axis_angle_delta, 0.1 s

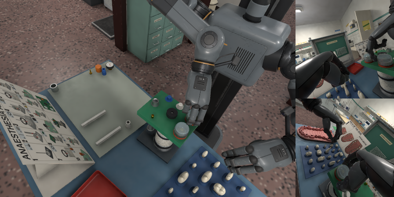R 468 29 242, 0 -1 -100, 90 43 -1, 51, tips 17 12 123, 27 81 125, 6 78 124, -13 40 66. L 527 176 237, 23 -53 -82, -84 32 -44, 0, tips 15 -38 123, 24 -49 124, 6 -50 124, -13 -51 121. Base. Camera 849 102 723, -53 -35 -77, -63 78 7

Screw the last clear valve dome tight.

right position: 0.3 0.2 -0.1; rotation: 0.02 0.01 1.00 24.2; gripper: 5.3; thumb: 0.0 0.0 0.0; index: 0.0 0.0 0.0; middle: 0.0 0.5 0.1; ring: 0.0 0.0 0.0
left position: 0.2 0.1 -0.1; rotation: -0.20 0.96 0.18 0.1; thumb: 0.0 -0.3 0.0; index: 0.0 -0.3 0.0; middle: 0.0 0.0 -0.1; ring: -0.1 -0.1 0.0
base: 0.0 0.0 0.1
